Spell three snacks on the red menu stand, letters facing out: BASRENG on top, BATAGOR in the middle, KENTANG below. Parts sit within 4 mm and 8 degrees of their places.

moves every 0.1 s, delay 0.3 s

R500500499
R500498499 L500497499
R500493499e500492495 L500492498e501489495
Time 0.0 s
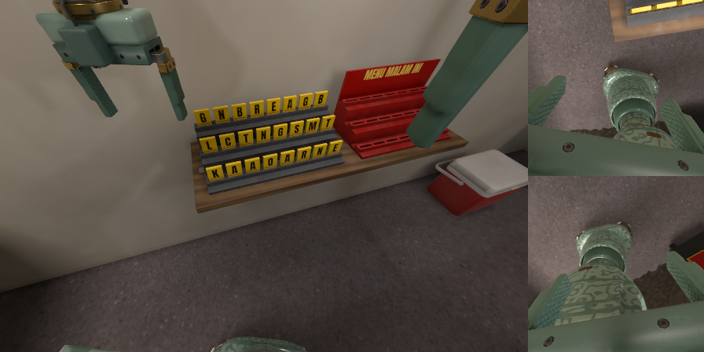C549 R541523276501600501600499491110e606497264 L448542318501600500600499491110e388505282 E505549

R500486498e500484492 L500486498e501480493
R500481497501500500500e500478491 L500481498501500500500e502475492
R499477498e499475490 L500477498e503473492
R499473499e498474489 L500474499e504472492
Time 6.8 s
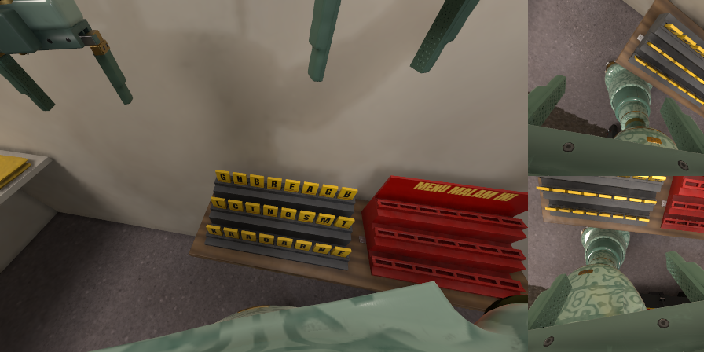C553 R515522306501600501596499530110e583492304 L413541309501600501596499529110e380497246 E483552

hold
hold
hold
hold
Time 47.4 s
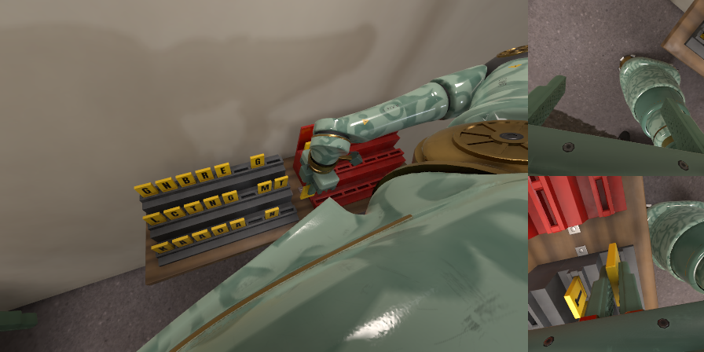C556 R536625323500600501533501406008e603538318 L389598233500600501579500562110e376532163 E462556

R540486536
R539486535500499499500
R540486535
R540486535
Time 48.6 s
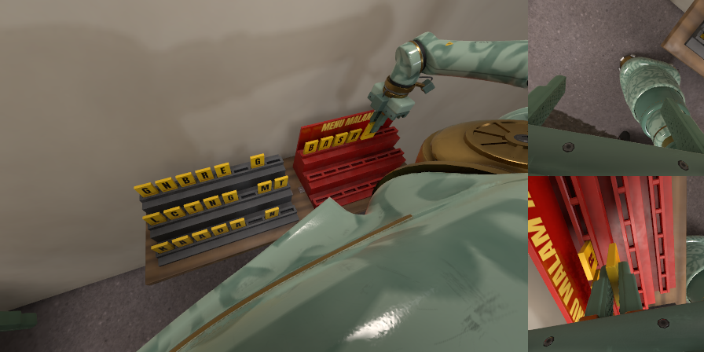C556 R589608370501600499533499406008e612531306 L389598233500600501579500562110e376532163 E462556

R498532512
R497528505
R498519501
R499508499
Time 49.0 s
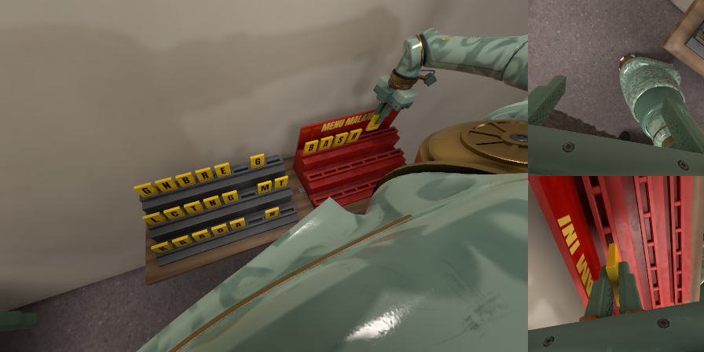C556 R594615380501600500533499406008e606535314 L389598233500600501579500562110e376532163 E462556

hold
hold
hold
R500503499
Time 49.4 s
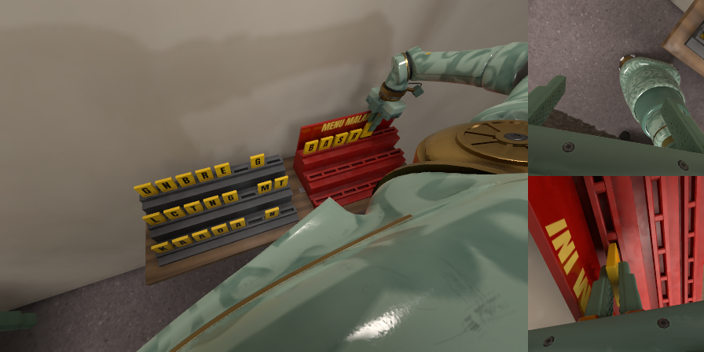C556 R594621381501600500534500406008e605536316 L389598233500600501579500562110e376532163 E462556

R501507499500501499500
R501509500
R500510500
R500509500
R500506499
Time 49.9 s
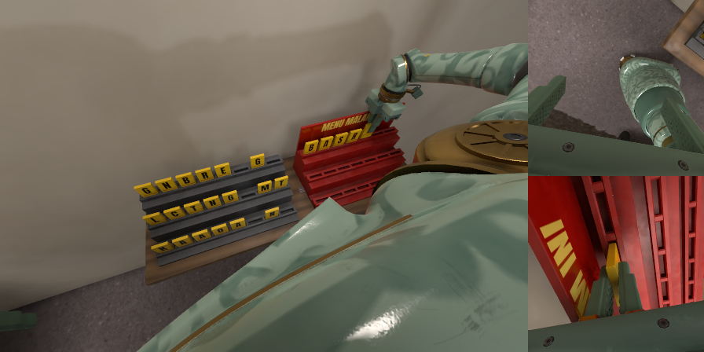C556 R594623381502600500533499406008e604537316 L389598233500600501579500562110e376532163 E462556

hold
R500501500
hold
hold
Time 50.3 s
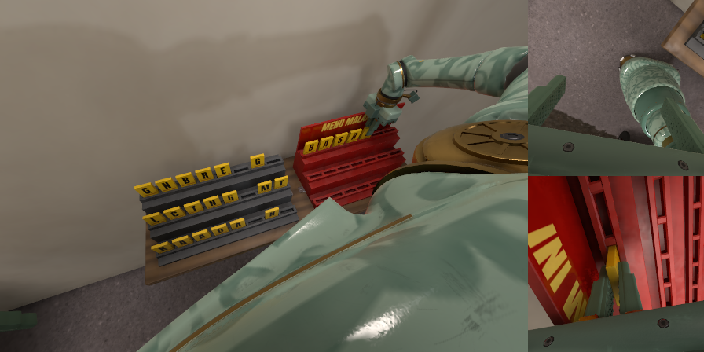C556 R594627381502600500533500406008e604537317 L389598233500600501579500562110e376532163 E462556

R500500500
hold
hold
hold
R500500500500500500515
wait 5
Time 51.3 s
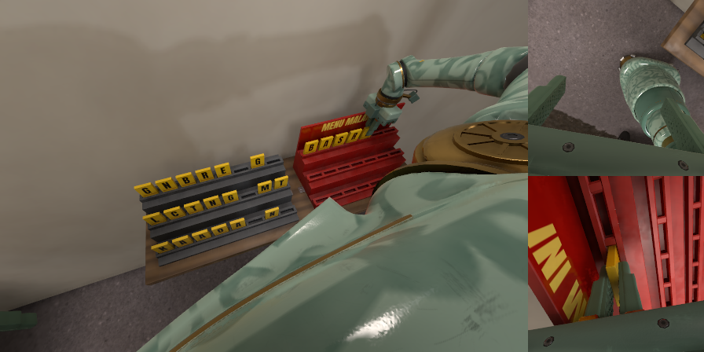C556 R594626381502600500533499406008e604537317 L389598233500600501579500562110e376532163 E462556

R500496500
R500488500
R500479499
R498469497
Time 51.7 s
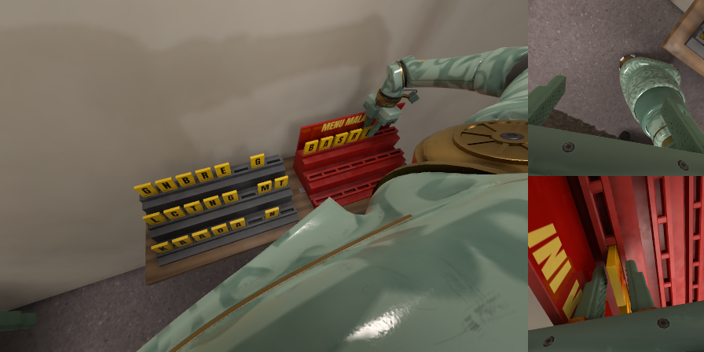C556 R594626381502600500533499406023e604537317 L389598233500600501579500562110e376532163 E462556

R492467493
R480477484
R470490476
R463501471
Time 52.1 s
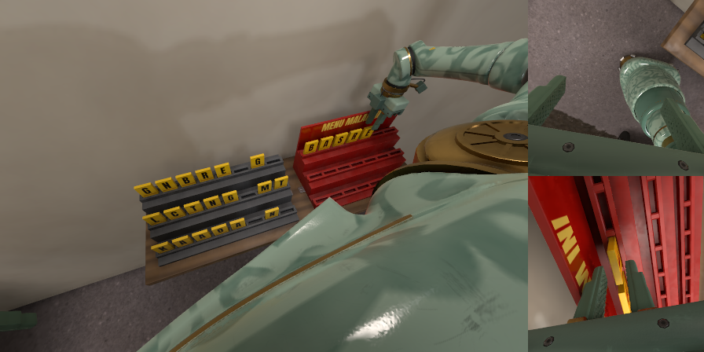C556 R592614379502600500533500405023e607534313 L389598233500600501579500562110e376532163 E462556

R459508469
R458512468
R458512467499499501500
R458512467e498508505
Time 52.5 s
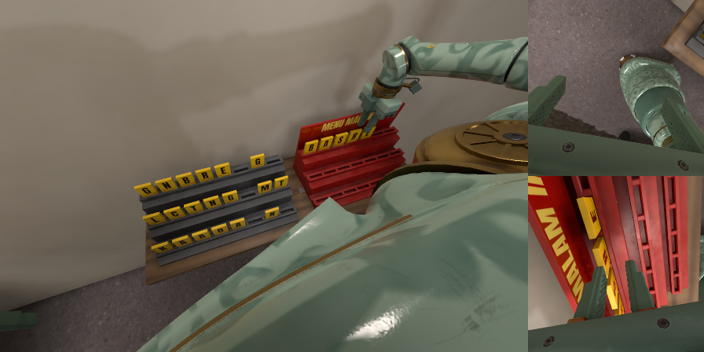C556 R579613370502600501533500405023e609532309 L389598233500600501579500562110e376532163 E462556

R457512467
R458511468
R459512467
R458511467
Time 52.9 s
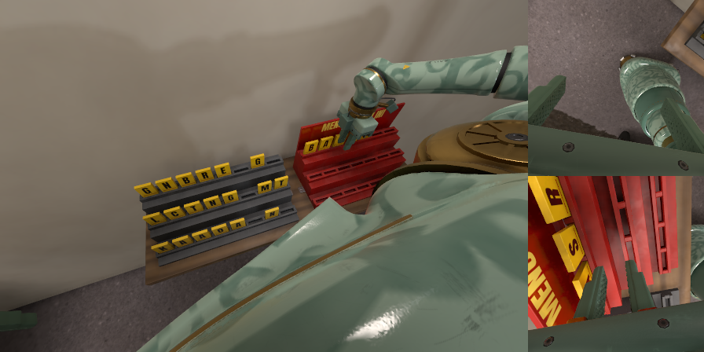C556 R558619354501600501533500406023e608534311 L389598233500600501579500562110e376532163 E462556

R458511467
R459511467
R459511468
R458511468
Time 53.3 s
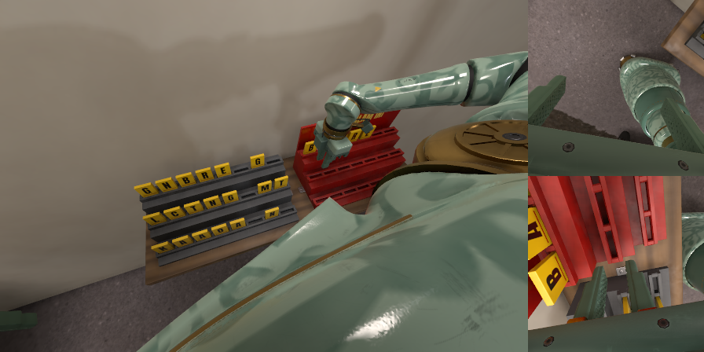C556 R539624339501600501534500406023e602539319 L389598233500600501579500562110e376532163 E462556

R458512467
R459512467
R461515468e457525520
R465522472
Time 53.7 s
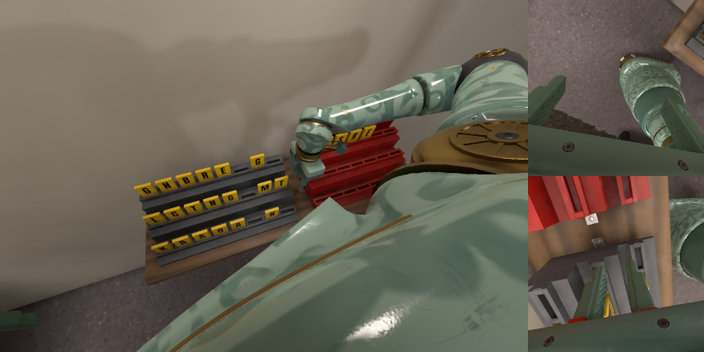C556 R520629325501600501534500406023e588548330 L389598233500600501579500562110e376532163 E462556

R472529479
R485536488
R495536496
R500528499
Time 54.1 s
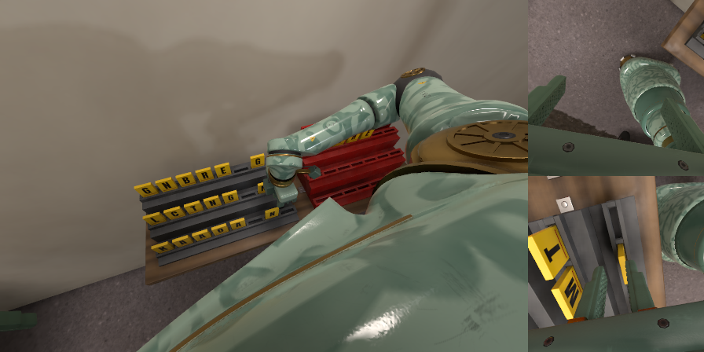C556 R505639313501600501534500406023e570560337 L389598233500600501579500562110e376532163 E462556

R501517500
R500507500
hold
hold
